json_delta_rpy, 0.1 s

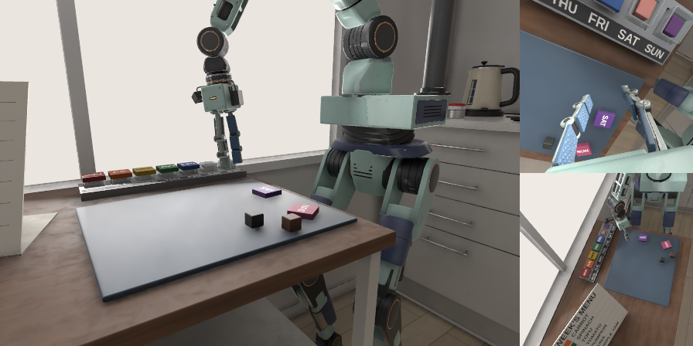R 380 -168 85, -7 12 -99, -88 -48 1, 61. Base. Camera 868 475 235, -66 -72 -23, -74 68 0

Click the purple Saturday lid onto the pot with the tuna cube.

{"arm": {"position": {"x": -5.0, "y": 23.5, "z": -4.1}, "rotation": {"roll": 0.8, "pitch": 0.4, "yaw": -7.2}}}
